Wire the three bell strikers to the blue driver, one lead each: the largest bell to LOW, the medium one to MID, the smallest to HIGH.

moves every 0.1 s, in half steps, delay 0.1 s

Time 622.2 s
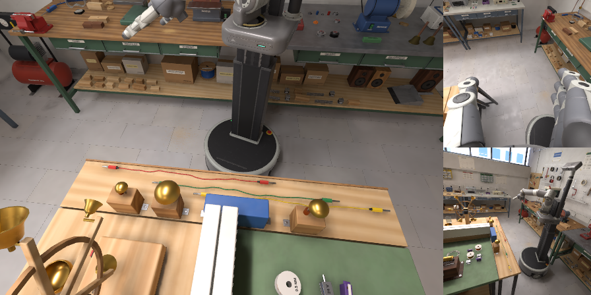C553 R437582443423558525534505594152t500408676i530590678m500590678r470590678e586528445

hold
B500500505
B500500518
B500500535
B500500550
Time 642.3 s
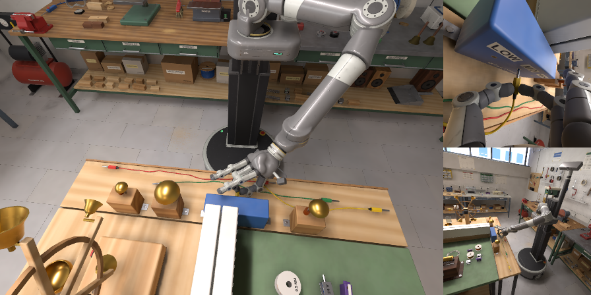C553 R513674333434559454435424495006t500482658i530599675m500512660r470604673e612575425

R496506499
R497504501
R497502501
hold
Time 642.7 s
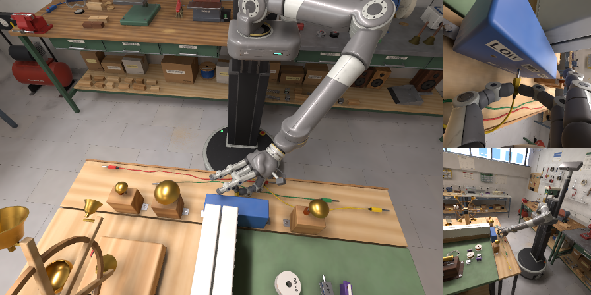C553 R513675333434559453435424495006t500482659i530599675m500512659r470604673e612576425

hold
R494506501t500508495m500488493r500503498
R490508501t500503498m500496498r500501499
R487512501t500499500m500501500r500501500
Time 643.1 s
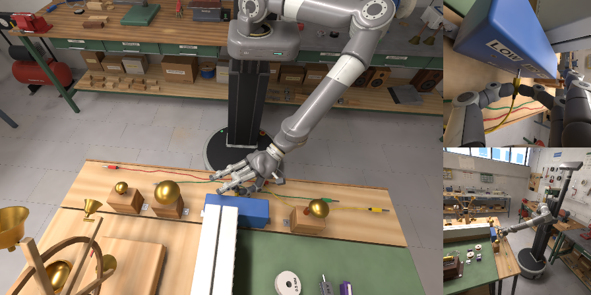C553 R513675333434559453435424495006t500482658i530599675m500512659r470603674e612576425

R486512503t500498500r500501499
R486512503m500500501
Rm500499500r500501500
Ri500503498m500499500
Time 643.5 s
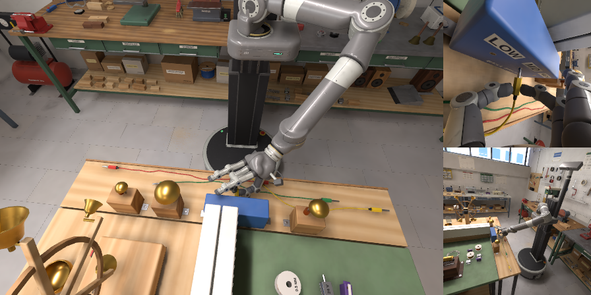C553 R511677334434559454435424495012t500480658i530599675m500515660r470603673e611577424

hold
Rr500501499
Rt500502499i500523483r500516489
Rt500505498i500520486m500495498r500518486
